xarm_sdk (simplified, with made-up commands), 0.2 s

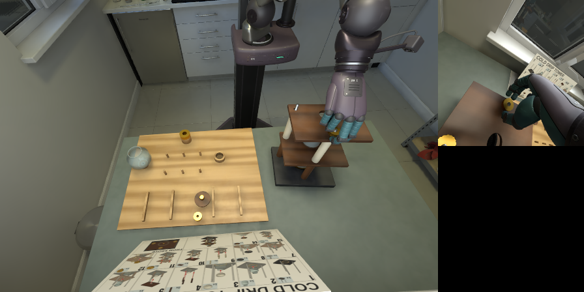R 662 88 278, -2 0 -100, 98 -18 -2, 32, tips 15 23 124, 24 71 125, 7 70 125, -10 41 64, -21 40 58. Base. Camera 957 -191 662, -58 -2 -82, 5 100 -5
arm.set_servo_cartesian([661.8, 88.2, 278.0, -178.7, 0.1, 79.5])
arm.set_gripper_position(286)
arm.move_thumb(14.6, 23.1, 124.2)
arm.move_index(24.3, 70.7, 125.2)
arm.move_middle(6.6, 70.0, 125.2)
arm.move_ring(-9.9, 40.8, 63.8)
arm.move_little(-21.4, 39.6, 58.1)
base.move(0.0, 0.0, 0.0)

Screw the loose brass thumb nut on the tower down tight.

arm.set_servo_cartesian([661.9, 88.9, 282.2, -179.7, -0.1, 112.0])
arm.set_gripper_position(285)
arm.move_thumb(13.9, 22.6, 124.2)
arm.move_index(24.3, 71.3, 125.2)
arm.move_middle(6.7, 69.9, 125.2)
arm.move_ring(-9.9, 40.8, 65.8)
arm.move_little(-21.0, 39.6, 58.4)
base.move(0.0, -0.2, 0.0)
